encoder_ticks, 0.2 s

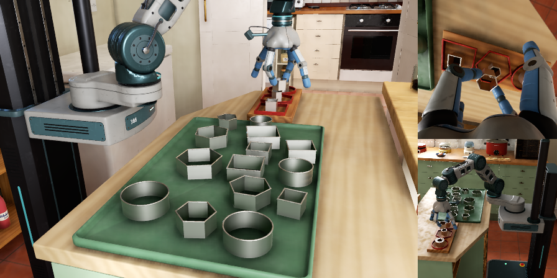R joints 15 -63 34 80 0 67 -13, 525 290 100, 0 0 -100, 49 87 0, 37, tips 0 -28 157, 101 0 154, 0 28 157, -98 0 155. Torso joints 582. Base. Camera 673 -891 383, -29 88 -38, 95 30 -3
2224,1329,2431,2953,2053,2808,1897,37,0,-28,157,101,0,154,0,28,157,-98,0,155,582,0,0,2048

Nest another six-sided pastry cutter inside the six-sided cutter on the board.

2207,1329,2438,2949,2050,2805,1923,22,0,-21,155,98,0,155,0,17,153,-98,0,155,582,0,0,2048
